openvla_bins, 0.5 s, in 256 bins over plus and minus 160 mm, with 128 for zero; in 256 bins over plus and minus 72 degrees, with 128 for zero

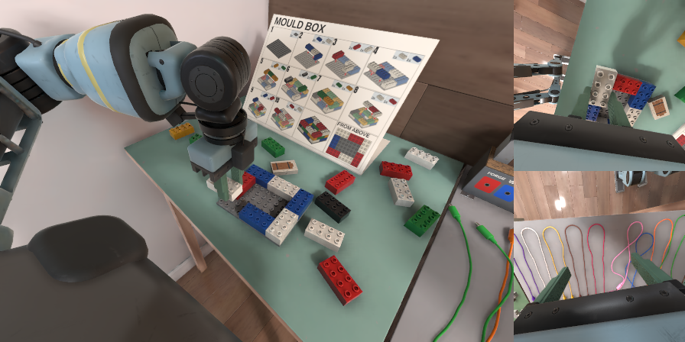R 464 236 70, 1 73 69, -82 -39 42, 110. L -50 30 412, -1 72 69, 57 -57 60, 31. Base. Head 35 44. Camera 374, 0 -72 -69

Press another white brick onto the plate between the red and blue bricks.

128 128 128 128 128 128 255 133 137 127 128 132 131 1 128 128 128 128 128
